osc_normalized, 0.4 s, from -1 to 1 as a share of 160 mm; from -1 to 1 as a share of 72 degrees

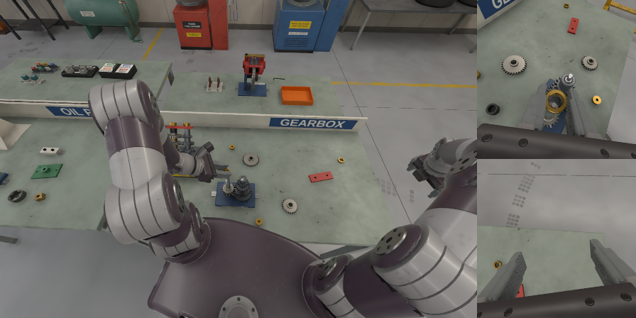R 482 -487 1111, 23 -39 -89, -87 -50 -1, 94. L 335 183 1055, 45 -60 -66, -79 -61 1, 30. Base. Camera 7 22 1686, 52 17 -83, 31 -95 0

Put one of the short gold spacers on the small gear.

[0.002, 0.001, -0.001, 0.000, 0.000, 0.000, -0.99, -0.006, 0.009, -0.035, 0.000, 0.000, 0.000, 0.57, 0.000, 0.000, 0.000]
